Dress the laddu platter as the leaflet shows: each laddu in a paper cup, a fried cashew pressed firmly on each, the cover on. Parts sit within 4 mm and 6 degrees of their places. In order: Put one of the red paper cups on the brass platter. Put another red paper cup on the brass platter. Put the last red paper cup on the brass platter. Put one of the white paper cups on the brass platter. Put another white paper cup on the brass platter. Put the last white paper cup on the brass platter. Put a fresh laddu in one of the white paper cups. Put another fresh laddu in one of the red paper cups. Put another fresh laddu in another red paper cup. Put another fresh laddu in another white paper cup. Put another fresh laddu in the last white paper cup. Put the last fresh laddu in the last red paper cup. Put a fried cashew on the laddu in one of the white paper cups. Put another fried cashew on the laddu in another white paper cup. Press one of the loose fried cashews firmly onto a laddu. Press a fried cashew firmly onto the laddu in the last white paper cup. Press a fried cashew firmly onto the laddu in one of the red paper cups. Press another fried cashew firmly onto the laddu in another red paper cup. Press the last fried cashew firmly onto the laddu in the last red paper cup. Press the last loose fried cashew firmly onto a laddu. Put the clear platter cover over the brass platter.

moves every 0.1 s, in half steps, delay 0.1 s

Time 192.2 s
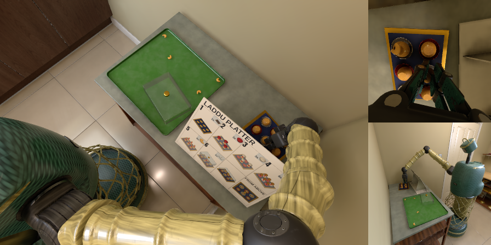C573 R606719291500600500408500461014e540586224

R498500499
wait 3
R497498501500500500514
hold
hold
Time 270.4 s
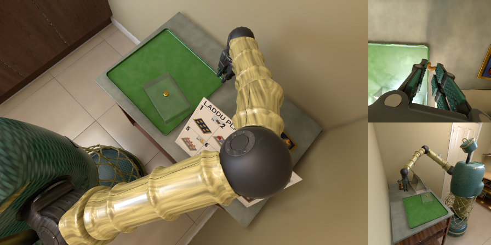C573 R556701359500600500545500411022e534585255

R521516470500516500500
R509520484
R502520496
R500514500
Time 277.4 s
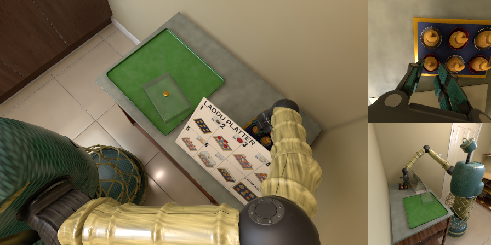C573 R592717306500600501538500408034e538584229

R497500501
R497500501500500500466
R497498501
hold
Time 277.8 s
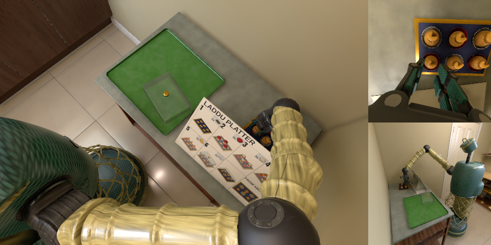C573 R592716306500600501538500408034e537583228

hold
hold
hold
R498500499
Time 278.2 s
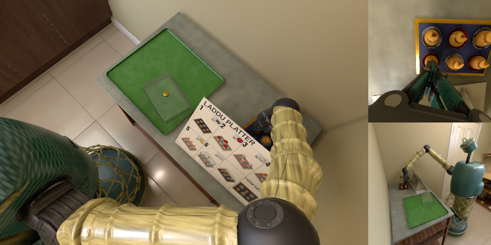C573 R592716306500600501538501408000e537583228

R498510499
R499518502
R499520502
R500516500
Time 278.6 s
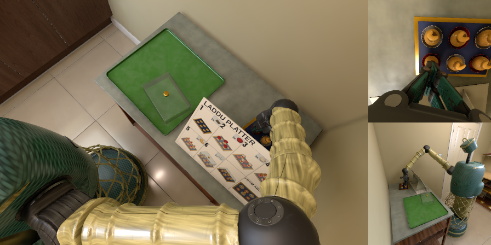C573 R592718307500600501538501408000e538584229

R498512499
R500512500
hold
hold
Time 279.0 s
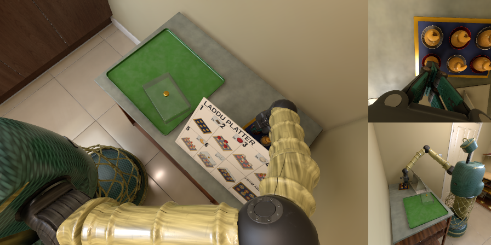C573 R592719307501600501538501408000e538584229

hold
R498504499
R499494497
R499482497
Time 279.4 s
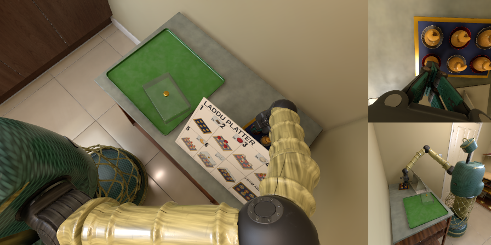C573 R592718307500600501538500408000e538584229

R501470498500498500500
R506464490498494499500
R516464478498486499534
R522474468500476500500
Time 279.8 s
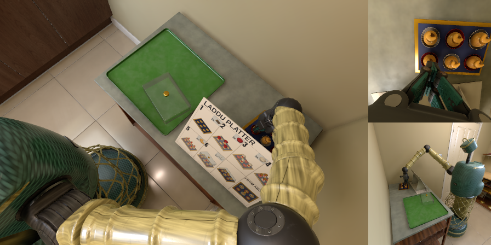C573 R593712305501600500541500409000e537583226

R527488461500468500500
R530498460500466500500e512520457
R528502464500466500500
R523508471498474499500
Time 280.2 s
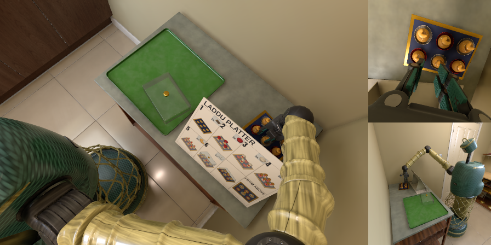C573 R600710296500600501564501423034e540587214

R517514475498484499500
R508518486
R502518496500498500500
R499512502
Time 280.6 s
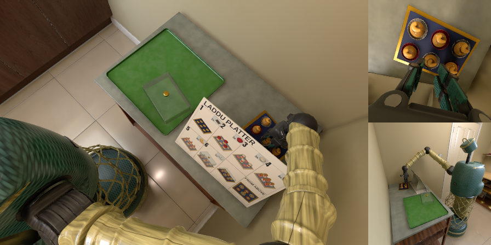C573 R602714292500600500569500428034e541589212

R499506502
hold
hold
hold
hold
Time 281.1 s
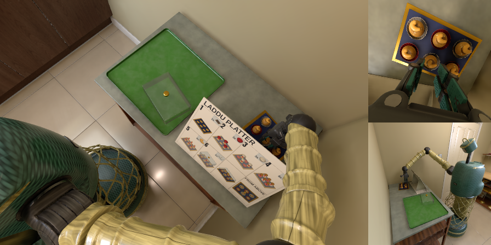C573 R602715293500600500569500428034e542590212

hold
R497498501
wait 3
R501506498
R502516496
R501520498
R500518500
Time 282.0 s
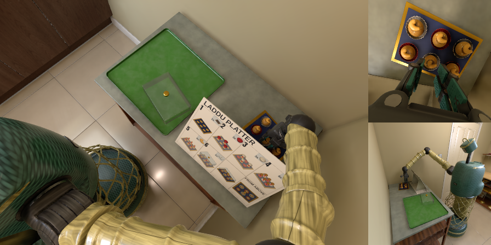C573 R602717292500600500569500428034e542591212

R499512502
R497506501
R498502499
hold
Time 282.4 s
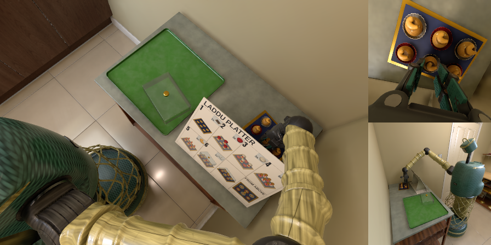C573 R602720292500600500569500428034e543593213

hold
R499498502
R499498502500500500482
hold
hold
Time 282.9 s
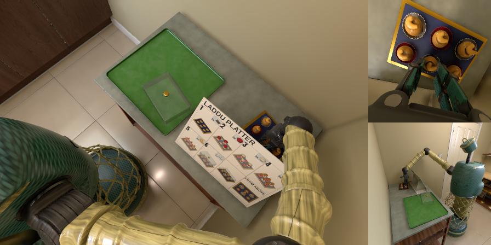C573 R603720292500600500569500428032e543593213

hold
hold
R497496501500500500493
R497494501500500500504
R498492499
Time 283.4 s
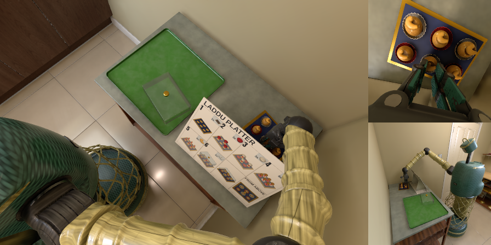C573 R602720292500600500569500428021e543593213

R500494500
hold
hold
R497498501
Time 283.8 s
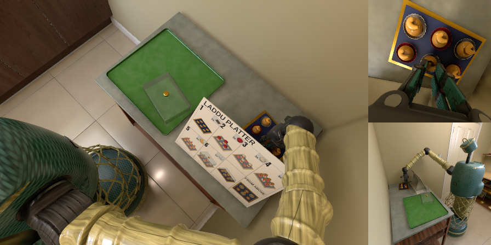C573 R603719292500600500569500428021e543593212

hold
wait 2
R500488500
R498478499
R497476501500510500500
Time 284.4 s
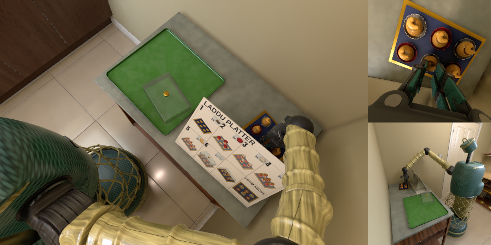C573 R603718292500600500569500428021e543592212

R497480501500520500500
R499482502500528500500e487476516
R498482504500532500500e485476520
R495484507500532500500
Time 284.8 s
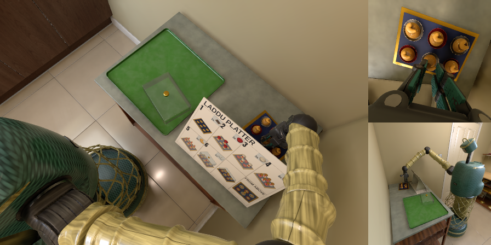C573 R602714292500600501559501420021e541588213

R492490508498528499500
R495502507498522499500
R496512505500514500500
R498516504
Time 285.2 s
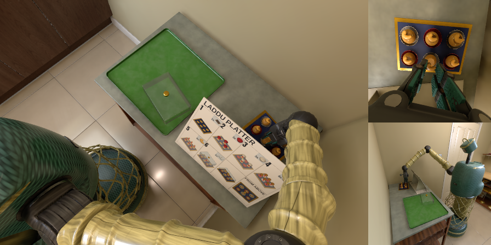C573 R602712294501600500541500409021e538585217

R499516502
R499510502
R497504501
R498500499500502500500
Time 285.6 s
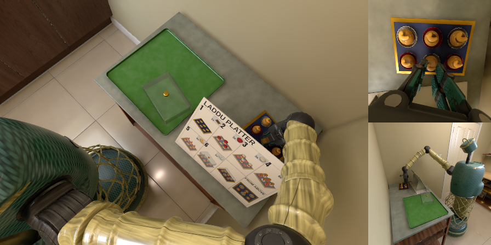C573 R602715294500600500539500408021e539586218

hold
hold
hold
R500504500500502500500
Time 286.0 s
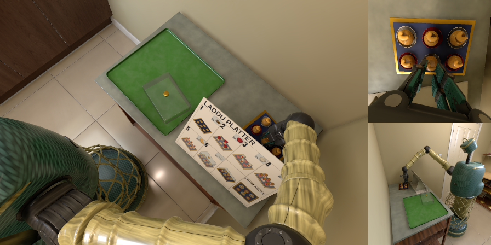C573 R602716294500600500538500408021e539586218

R500510500500506500500
R500514500
R500514500500502500500
R500512500
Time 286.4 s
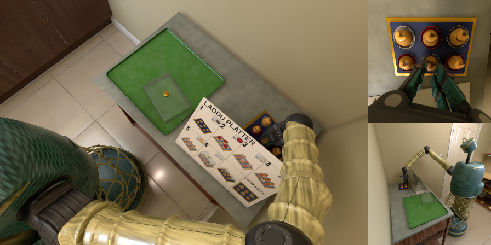C573 R602718294500600500536500407021e540587219

R497508501
R497502501
hold
hold
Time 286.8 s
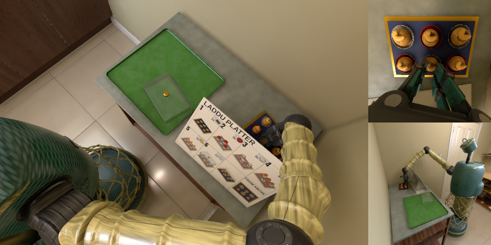C573 R602720294500600500535500406021e541588220

hold
R500498500500502500512
hold
hold
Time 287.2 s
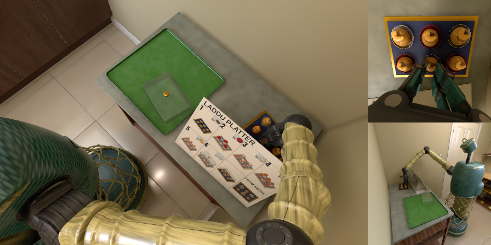C573 R602720294500600500535500406032e541588220

hold
R499492502
R497478501
R496474500
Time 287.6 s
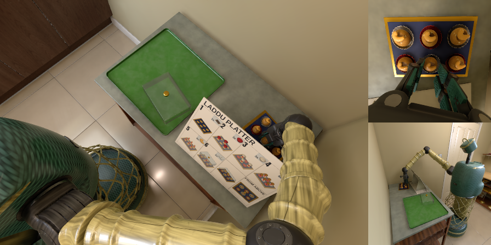C573 R602719294500600500535500406034e541588220

R494484500
R496496500
hold
R497500501500498500466
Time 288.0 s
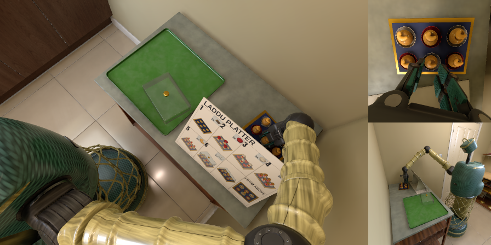C573 R601716294500600500535500406034e539586219

hold
hold
R500498500
R500500500
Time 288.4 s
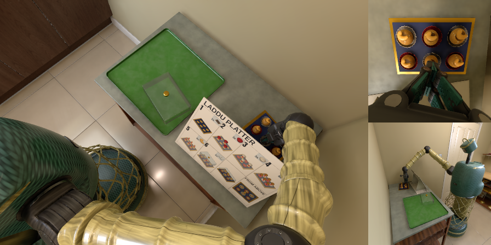C573 R601716294500600500535500406000e539586218

R498510499
R497518501
R499520502
R499514502
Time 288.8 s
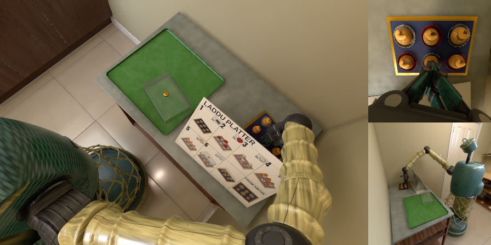C573 R601718294500600500535500406000e540587219

R498512499e502500512
R500514500e502500512
Re504504506
hold
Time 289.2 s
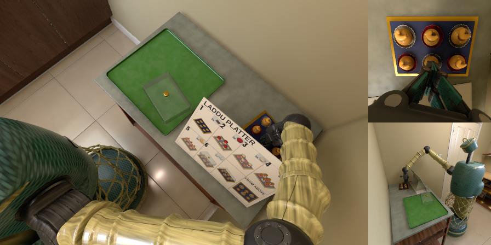C573 R601719294501600501535500406000e540587220

hold
R501504498
R499492497
R498482499
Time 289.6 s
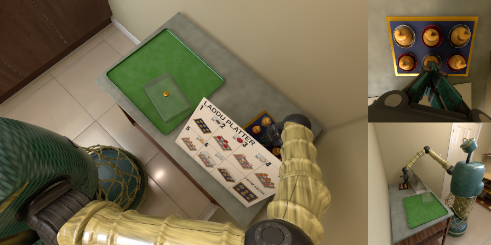C573 R601719294500600501535500406000e540587220

R497472501
R496464516
R493462532500498500534
R490474554500496500500
